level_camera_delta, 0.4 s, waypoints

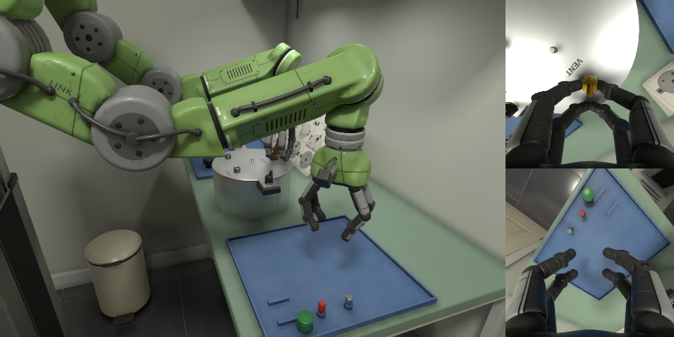R 143 316 466, 0 100 1, -86 -1 51, 39, tips 18 -28 147, 18 27 147, -18 28 146, -18 -28 146. L 77 327 825, 0 100 0, 48 0 88, 16, tips 18 16 145, 18 -16 146, -18 -4 145, -18 5 145. Base. Camera 465, 0 41 91, 100 1 0

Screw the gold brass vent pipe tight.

R500500501499499500501t500500500i500500500m500500500r500500500 L486500491500609500485t500471484i500541473m500538470r500462471 B500501500
